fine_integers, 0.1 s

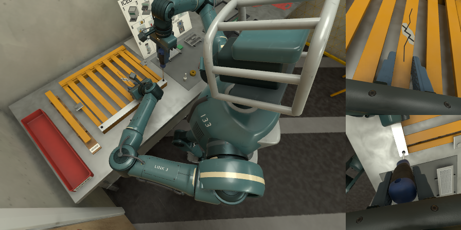R 294 -275 195, 1 1 -100, 76 -65 0, 33. L 441 -220 34, 63 -50 -59, -62 -79 0, 27. Base. Camera 212 295 743, 1 -47 -88, -99 -11 4
29364,-27489,19504,-28450,-13204,-170,3292,44126,-21982,3424,24213,-8392,12313,2731,0,0,0

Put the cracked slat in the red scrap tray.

29351,-27495,19101,-28428,-13186,-168,0,44184,-22120,3524,24078,-8336,12451,27,1,-3,-1
